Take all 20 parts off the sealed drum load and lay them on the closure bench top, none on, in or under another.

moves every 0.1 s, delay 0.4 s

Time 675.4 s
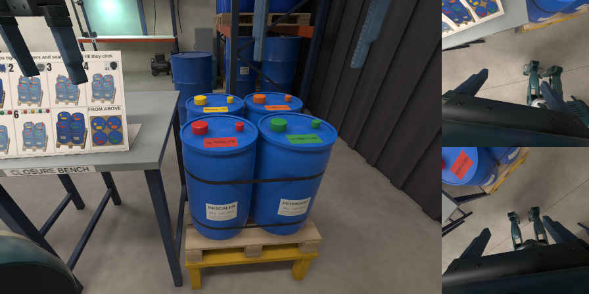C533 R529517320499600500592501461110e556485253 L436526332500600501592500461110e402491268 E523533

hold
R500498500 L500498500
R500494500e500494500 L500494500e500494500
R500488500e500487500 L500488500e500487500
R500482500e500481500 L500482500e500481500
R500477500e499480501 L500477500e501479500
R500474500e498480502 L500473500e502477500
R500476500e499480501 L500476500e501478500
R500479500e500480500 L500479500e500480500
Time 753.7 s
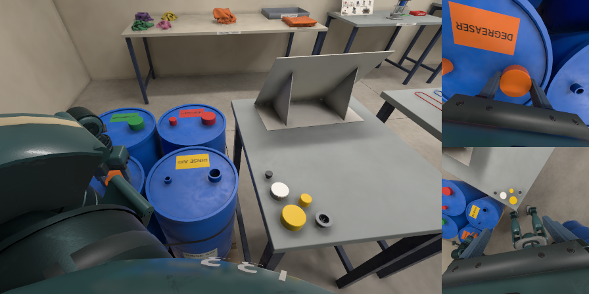C544 R555513309500600500577501436110e561480238 L426627336499600500600501509058e385552277 E540544

L502477500
L514471500e500501503
L528468501
L542476502
L552486502
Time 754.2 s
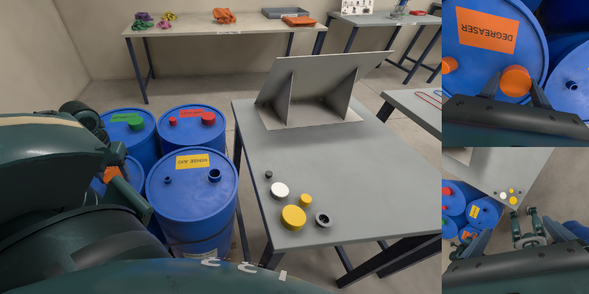C544 R555513309500600500577501436110e561480238 L426622336500600500600500509058e385551276 E540544

L556494501
L556498501
L556500502
L556500502
L556500502
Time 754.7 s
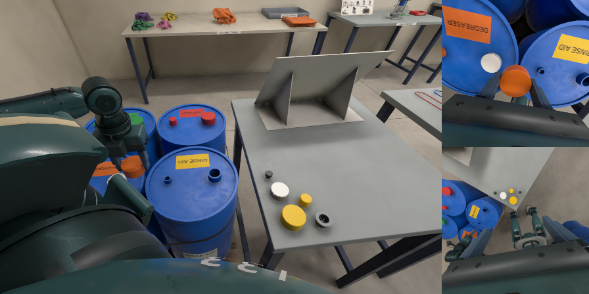C544 R555513309500600500577501436110e561480238 L443611337499600500600501509058e387550288 E540544

L557500502
L556500502
Re501500500 L556500502e551489542
L556500502e553487536
L556499502
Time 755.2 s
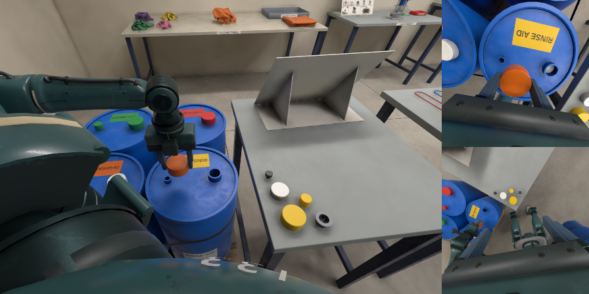C544 R555513309500600500577501436110e561480238 L476610338499600500600501509058e402546318 E540544

L557500501
L557500502
L557500502
L557500502
L556501502
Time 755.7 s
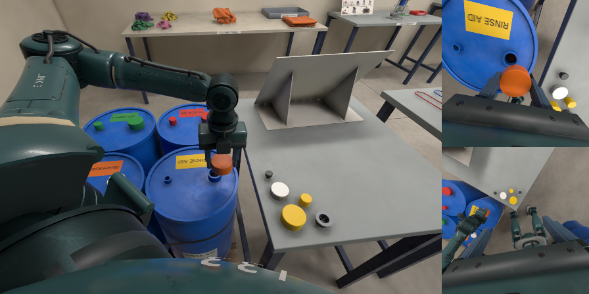C544 R555513309500600500577501436110e561480238 L506610339499600500600501509058e429541339 E540544

L556502503e554501501
Re500499500 L556506502e555502496
L554512502
L545523502
L534529502
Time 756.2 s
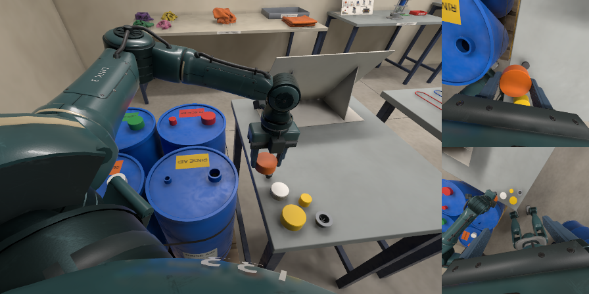C544 R555513309500600500577501436110e561480238 L536610341499600500600501509058e460540346 E540544

L518531502
L505527502
L499520501
L499513501
L499507500
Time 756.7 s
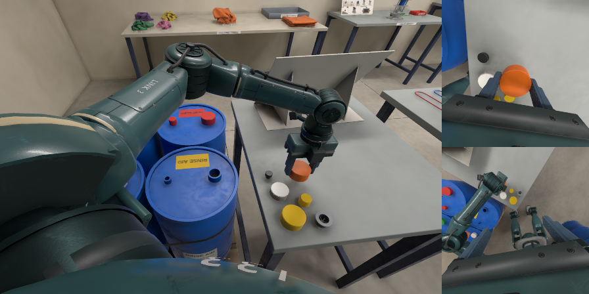C544 R555513309500600500577501436110e561480238 L560621341500600499600501509058e486546343 E540544

hold
hold
hold
L500501501500500500512
hold
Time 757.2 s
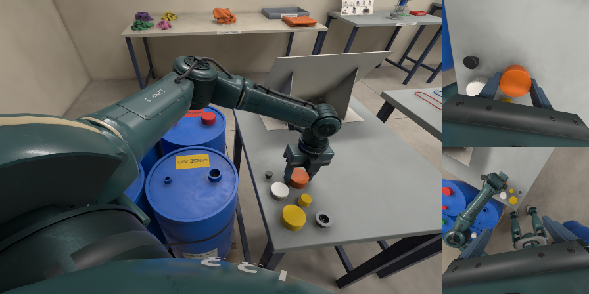C544 R555513309500600500577501436110e561480238 L560628342500600500600500509058e488551342 E540544

hold
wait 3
L500490500
L498479500500501500500e496486502
Re500499500 L490467500500504500500e487478505
L479463499500507500500
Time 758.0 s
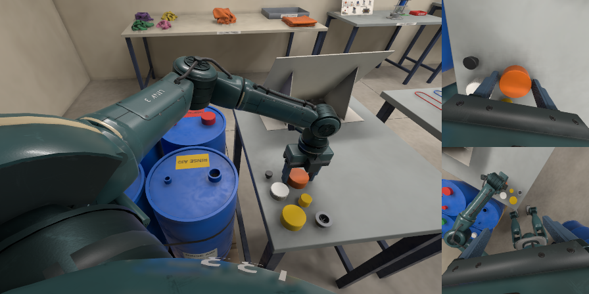C544 R555513309499600500577501436110e561480238 L560628342500600500600500509070e488551342 E540544

L463470499500512500500
L451479499500517500497
L443490498500519501500
L442495498500520501500
L442499498499520501500e443497498
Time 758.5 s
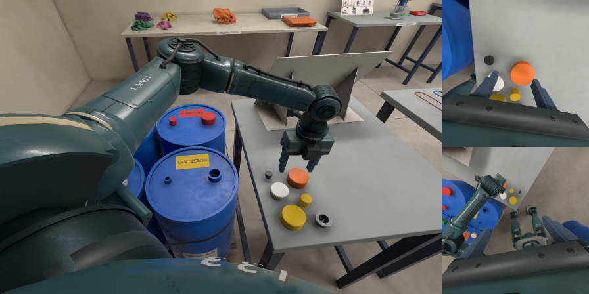C544 R555513309499600500577501436110e561480238 L555617341500600500600500504070e482544344 E540544

L442500498499520501500e443497493
Re500501500 L442501498500520501500e442501488
L442501498500520500500e440504483
Re500496499 L442500498500520500500e441504478
L442501497499520501500
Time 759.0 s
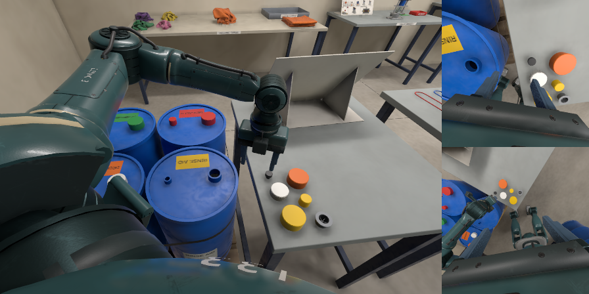C544 R555513309499600500577501436110e561480238 L527611340501600501596500470067e454541346 E540544

L442500498499520501500
L442501498500520501500
L442500499500520501500
L442500498500520501500
L442500498500520500500
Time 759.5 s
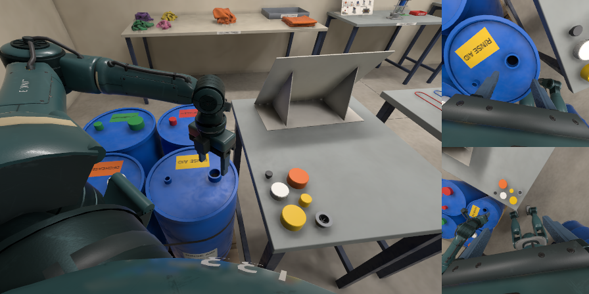C544 R555513309499600500577501436110e561480238 L497610339501600500578499438067e423542336 E540544

L442500498500520500500e465513441
L443500499500520501500
L443501499500520501500
L443503498500520501500
L445506498500519500500e489502451
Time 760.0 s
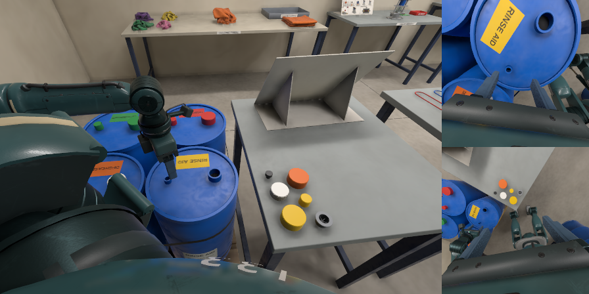C544 R555513309499600500577501436110e561480238 L463611338501600500548500412067e396548310 E540544

L454512499500516500500e494501464
L466517499500512501500e497500477
L481518500500507501500
L493515500
L498508500500501500500
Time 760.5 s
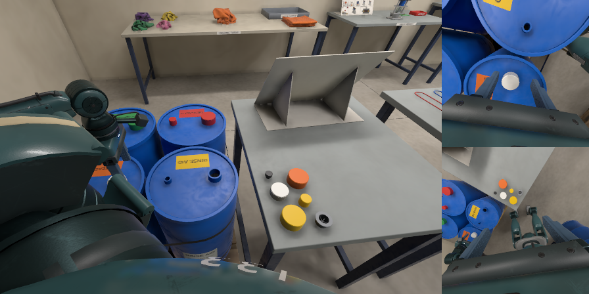C544 R555513309499600500577501436110e561480238 L433612336501600500515500401067e386551281 E540544

hold
L500500500
hold
L500502500
L500508500
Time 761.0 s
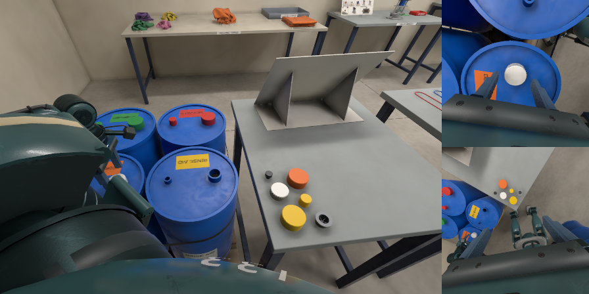C544 R555513309499600500577501436110e561480238 L426620336500600500506500400067e385551275 E540544

L501515500
L501517500e501503505
L500514500500500500460e501505503
L500508501501500500460e501503502
L500504500501500500460
L500501500500500500460
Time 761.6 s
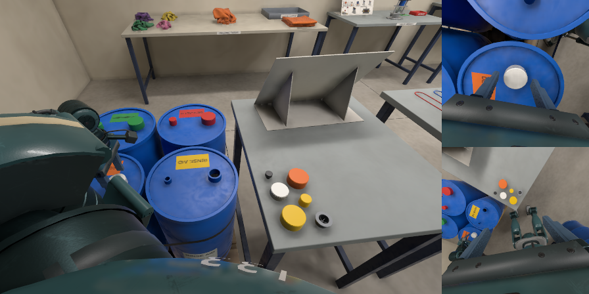C544 R555513309499600500577501436110e561480238 L426624336500600499506499400067e385551276 E540544

L500501501500500500490
L500501501500500500490
L500500501500500500490
hold
hold
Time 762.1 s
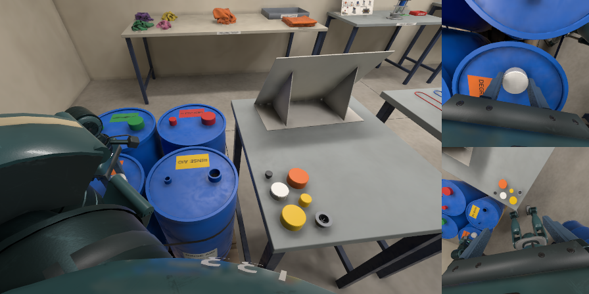C544 R555513309499600500577501436110e561480238 L426627336500600500506500400049e385552277 E540544

hold
L500500501500477500500
L500500501500454500500e500508496
L500500501500444500500
L500500501500444500500e501512496
L500500501500443500500e501513495
L500500500500443500500
L500500500500443500500e502512496
L500500500500443500500
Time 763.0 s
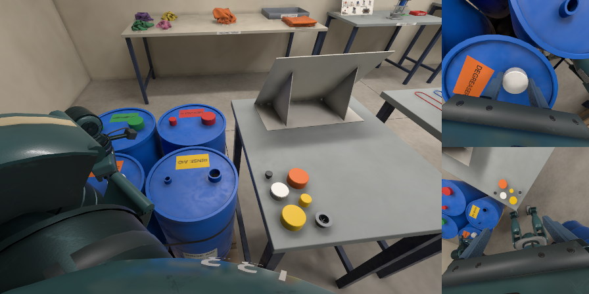C544 R555513309500600500577501436110e561480238 L426627336500600500555500417049e385554276 E540544

L501500500500443500500e503514497
L501500500500444500500e504516497
L501500500500443500500
L501500500500444500500e504514498
L501500500500443500500e502507499
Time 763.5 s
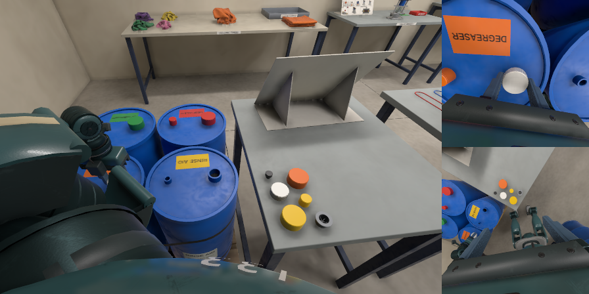C544 R555513309499600500577501436110e561480238 L426627336500600500600500495049e386560274 E540544

L501500501500444500500
L502499501500444500500
L502499501500444500500e499497502
L502499501500443500500
L502499501500447500500e502507500
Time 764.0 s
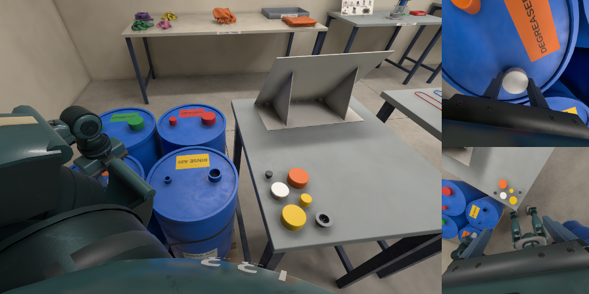C544 R555513309500600500577501436110e561480238 L426626336500600500547500588049e388567272 E540544

L502500502500467500500
L502500502500487499500
hold
hold
L502500502500501499512
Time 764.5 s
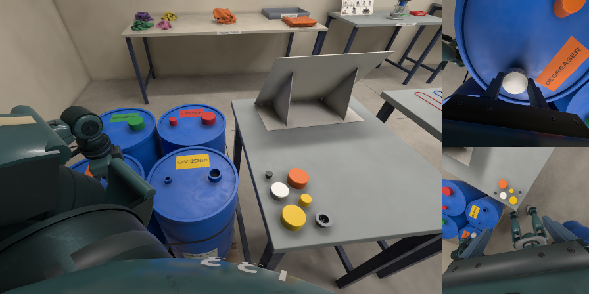C544 R555513309500600500577501436110e561480238 L426626336499600500458500591049e388568272 E540544

hold
hold
L500500500
L499500500500503500500
L499500500500521500500
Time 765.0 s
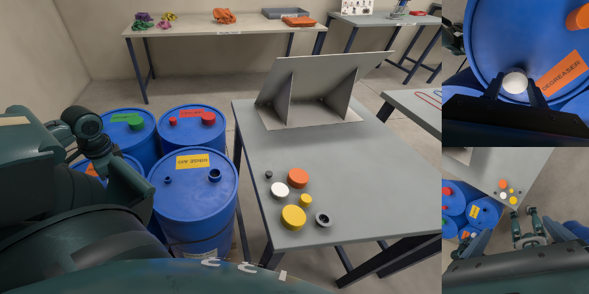C544 R555513309500600500577501436110e561480238 L426626336499600500440500580050e388569272 E540544

L500500500500541500500e497490502
L500500499500552500500
L500500500500553500500e497487504
L500500500500553500500
L500500500500553500500e498488504
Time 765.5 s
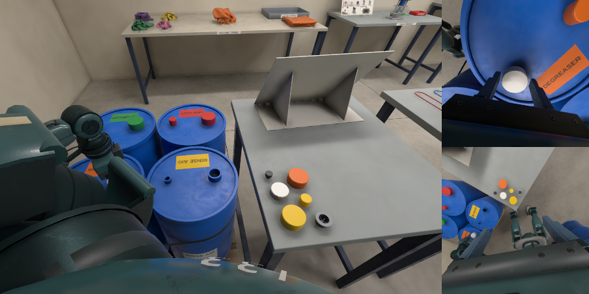C544 R555513309499600500577501436110e561480238 L426626336500600500450500587061e388568272 E540544

L500500500500553500500
L500500500500553500500e498490502
L500500500500553500500
L501500500500553500500e499492503
L500500499499553500500
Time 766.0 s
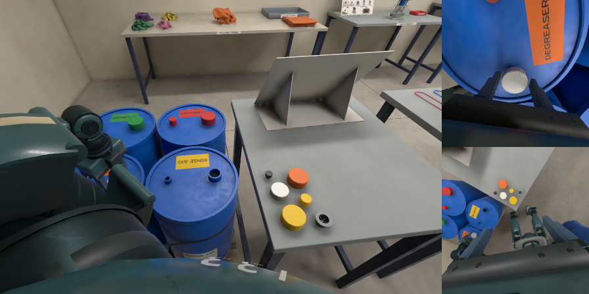C544 R555513309500600500577501436110e561480238 L426626336499600500542500591061e386561274 E540544

L500500500499553500500e499491504
L500500500500553500500
L500500500500553499500e499492501
L500500500500553500500
L500500500500552500500e499492502
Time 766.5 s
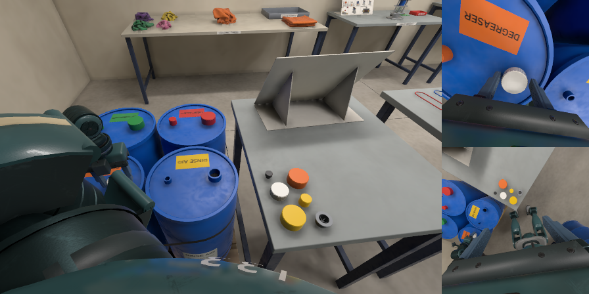C544 R555513309499600500577501436110e561480238 L426626336500600500599500516061e385555276 E540544

L501500500500552500500
L500500500500553500500e500495502
L500500500500553500500
L500500500500553500500e500493503
L500500500500553500500
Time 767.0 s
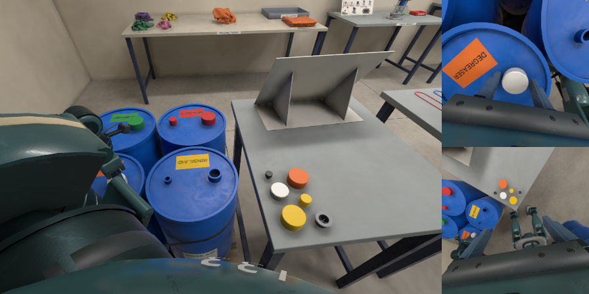C544 R555513309499600500577501436110e561480238 L426626336500600500569500428061e385550277 E540544

L500500500500553500500e500494502
L500500500500553500500
L500500499500552499500e500494500
L500500500500553499500
L499500500500549500500e500497501
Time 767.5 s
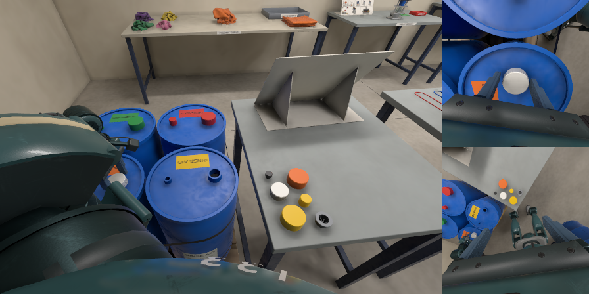C544 R555513309500600500577501436110e561480238 L426626336500600500480500402061e385546279 E540544

L500500500500532500500
L500500500500512500500
hold
L500500500500500500460
L500500500500500500460
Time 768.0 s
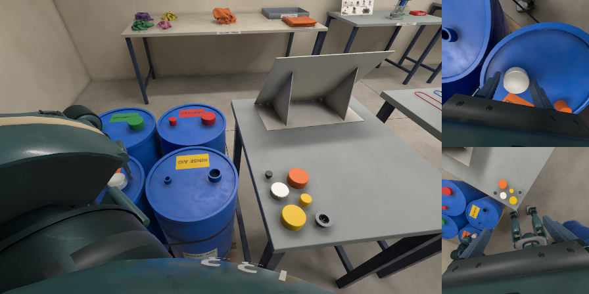C544 R555513309499600500577501436110e561480238 L426626336500600500409500459061e385543280 E540544

L500500500500500500460
L501500500500500500460
L501500500500500500490
L501500500500500500490
L501500500500500500490
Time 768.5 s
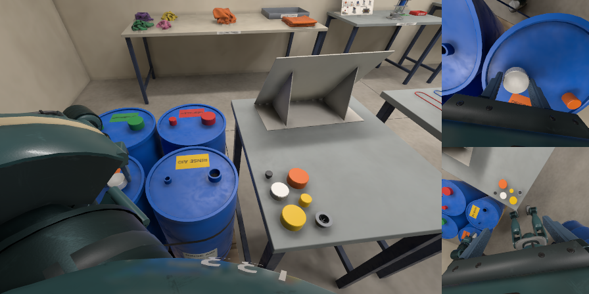C544 R555513309499600500577501436110e561480238 L426626336500600500405500469053e385543280 E540544

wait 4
L501500500500478500500
L501500500500456500500e499506498
L501500500500447500500
L501500500500446500500e500507497
L501500500500445500500
L501500501500445500500e500509497
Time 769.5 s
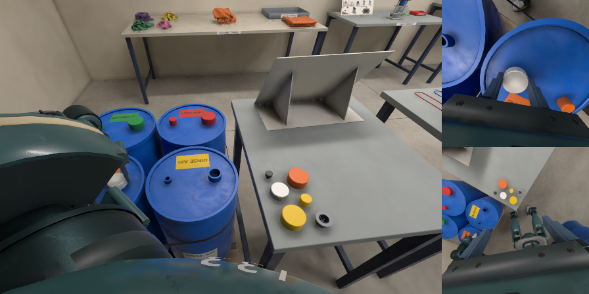C544 R555513309500600500577501436110e561480238 L426626336500600500413500451049e385543280 E540544

L501500501500446500500
L501500501500445501500e500507499
L501500501500445501500e500509498
L501500501500445500500
L501500501500446500500e500509497
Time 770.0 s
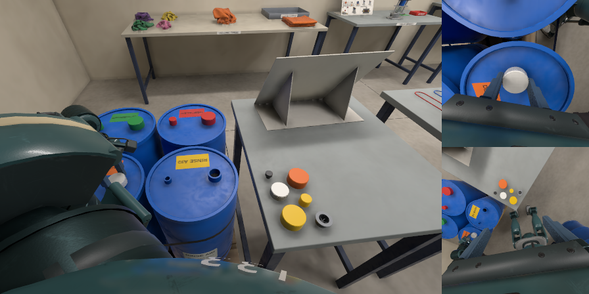C544 R555513309500600500577501436110e561480238 L426626336501600500492500400049e385546278 E540544

L501500501500446500500
L501500501500445500500e500510496
L501500501501445500500
L501500501501445500500e501511496
L501500501500446500500
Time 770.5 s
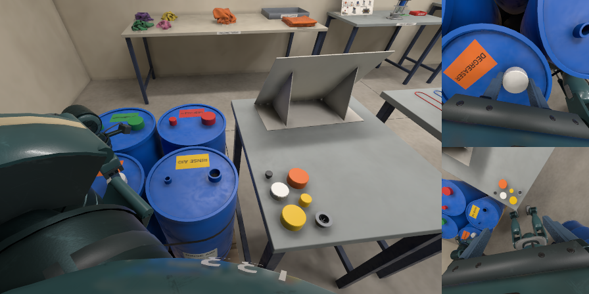C544 R555513309500600500577501436110e561480238 L426626336500600500578500438049e385550277 E540544

L501500501500445500500e502511499
L501500501500445500500
L501500501500445501500e502513498
L501500501500446501500
L501500501500446500500e502512497
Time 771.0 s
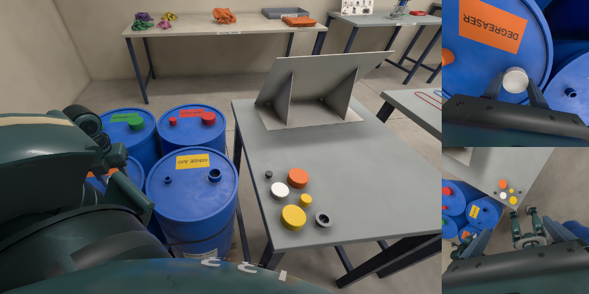C544 R555513309500600500577501436110e561480238 L426626336500600500595500531049e385555275 E540544

L500500501500449500500e503512498
L500500501500467500500
hold
L501500501500497500500
hold
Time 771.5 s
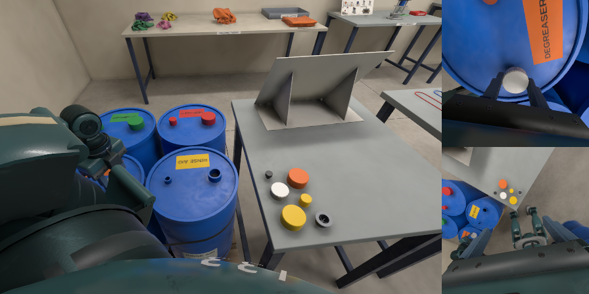C544 R555513309500600500577501436110e561480238 L426626336500600500528500596049e386561273 E540544

hold
L501500501500500500512
hold
hold
hold
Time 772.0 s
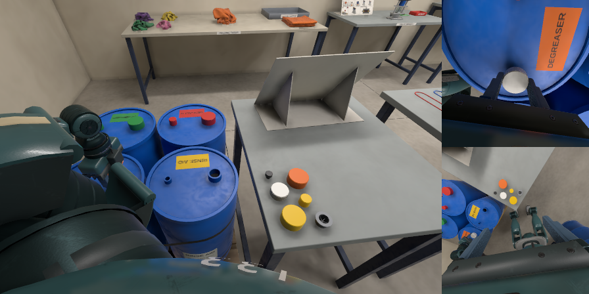C544 R555513309500600500577501436110e561480238 L426626336500600500508500600049e387563273 E540544

L499500500500503500500
L499500500500521500500e500497502
L500500500500541500500
L500500500500552500500e498489504
L500500500500553500500
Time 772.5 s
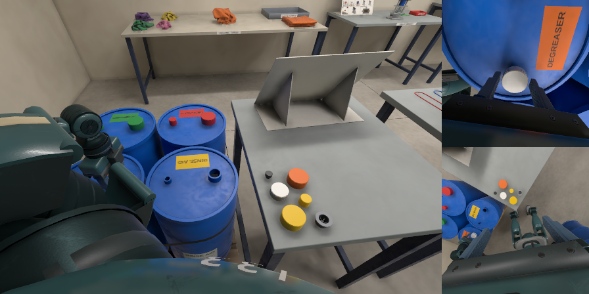C544 R555513309499600500577501436110e561480238 L426626336500600500509500600061e387563273 E540544

L500500500500553500500e499490504
L500500500500553500500
L501500500500553500500e499490504
L500500500500553500500
L500500500500553500500e499492502
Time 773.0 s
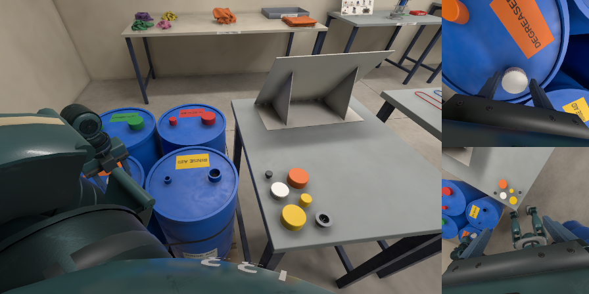C544 R555513309499600500577501436110e561480238 L426625336500600500569500572061e386558274 E540544

L500501500500553500500
L500500500500553500500e500494503
L500500500500553500500
L500500500500553500500e500493503
L500500499500553500500
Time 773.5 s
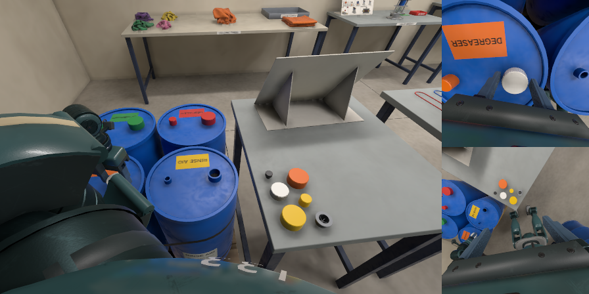C544 R555513309499600500577501436110e561480238 L426626336500600500597500474061e385553276 E540544

L500500499500553500500e500493502
L500500500500553500500
L500500501500553500500e500494503
L500500500500553500500
L500500500500553500500e500495502
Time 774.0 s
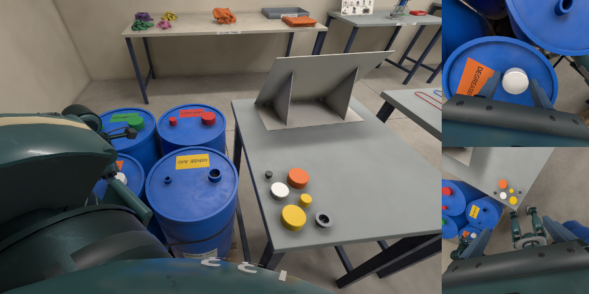C544 R555513309500600500577501436110e561480238 L426626336500600500533500406061e385548278 E540544

L500500499500553500500
L500500500500553499500e500494501
L500500500500553499500
L500500500500552500500e500495502
L500500500500553500500
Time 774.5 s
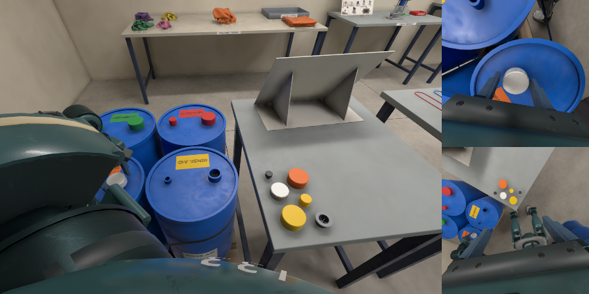C544 R555513309499600500577501436110e561480238 L426626336500600500441500419061e385545279 E540544

L500500500500553500500e500497501
L500500500500550500500
L500500500500531500500
L500500500500512500500
hold
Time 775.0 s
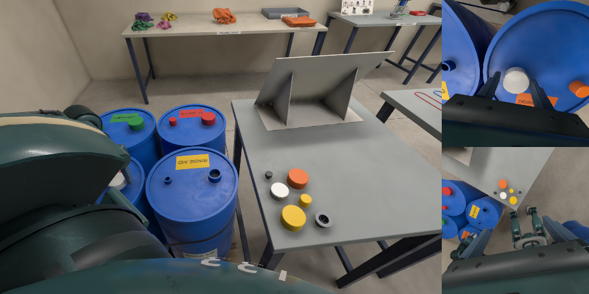C544 R555514309499600500577501436110e561480238 L426626336500600500400500503061e385542281 E540544

L500500500500500500460
L500500500500500500460
L500500500500500500460
L501500500500500499460
L501500500500500499490
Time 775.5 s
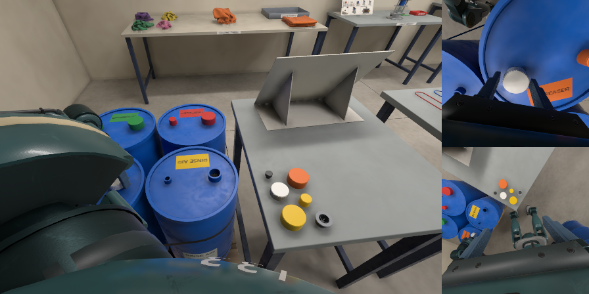C544 R555513309499600500577501436110e561480238 L426626336500600500408500540061e385540281 E540544

L501500500500500500490
L501500500500500500490
hold
hold
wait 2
L501500500500478500500e499503498
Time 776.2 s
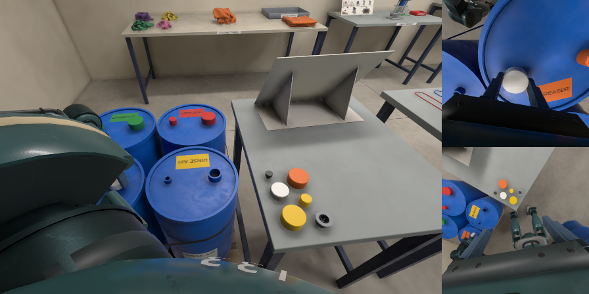C544 R555513309500600500577501436110e561480238 L426626336499600500408500540049e386540281 E540544

L501500500500456500500
L501499500500447500500e499506497
L501499500500446500500
L501499500500446500500e499508496
L501499500500446500500
L502498500500446500500e498507496
L502498500500446500500
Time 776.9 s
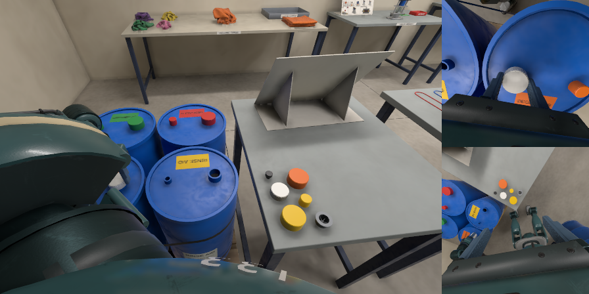C544 R555513309500600500577501436110e561480238 L426626336500600500401500483049e385542281 E540544

L502498500500446500500e500507497
L502498500500447500500
L502498500500446500500e500508497
L502498501500446500500
L502497501500446500500e500509497
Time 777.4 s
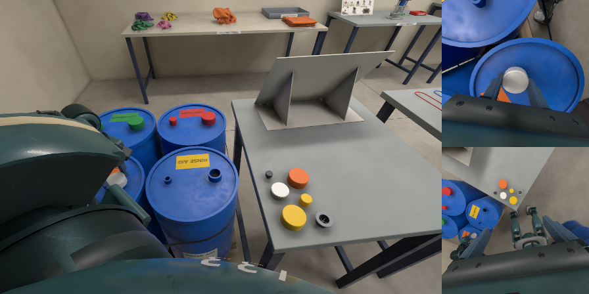C544 R555513309500600500577501436110e561480238 L426625336500600500459500409049e385545279 E540544

L502497501500446500500
L502497501500446500500e500509497
L502497501500447500500
L502497501500446500500e500509497
L502496502500446500500
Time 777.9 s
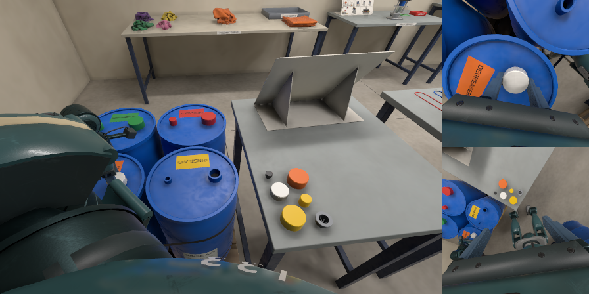C544 R555513309500600500577501436110e561480238 L426625336500600500543500410049e385548277 E540544

L501496502500446500500e501511498
L501496502501446500500e501511496
L501496502501446500500e501511496
L501496502501446500500e501510496
L501495502501446501500e501510497
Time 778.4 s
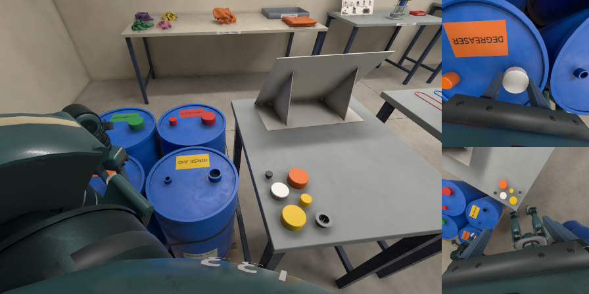C544 R555513309500600500577501436110e561480237 L426625336500600499600500495049e385552276 E540544

L500495502501447501500e502510498
L500495502501447501500e502510498
L500495502500449501500e502511499
L500497501500468500500e501507499
L500500500500487500500
